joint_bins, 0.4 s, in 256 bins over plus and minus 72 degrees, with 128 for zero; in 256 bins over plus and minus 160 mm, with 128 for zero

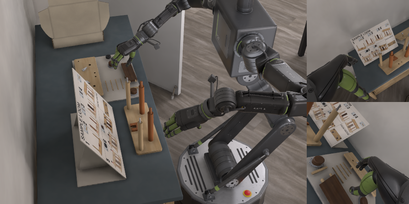R joints 27 61 -48 114 22 -36 36, 507 -240 88, 39 3 -92, 83 42 36, 62, tips 14 9 125, 23 85 125, 6 85 125, -10 40 66, -21 39 60. L joints 70 106 -61 114 110 -55 7, 376 424 300, 4 -27 -96, -99 8 -7, 96, tips 15 12 123, 21 -106 124, 4 -106 125, -13 -107 122, -28 -104 102. Torso joints 447. Base. Camera 684 1453 1410, -14 -72 -68, -98 20 0

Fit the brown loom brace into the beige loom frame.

131 129 129 125 146 112 135 164 128 128 128 128 128 128 128 128 128 128 128 128 128 128 128 128 128 128 128 128 128 128 255 128 128 128 128 128 128 128 128 128 128 128 128 128 128 128 128 128 128 128
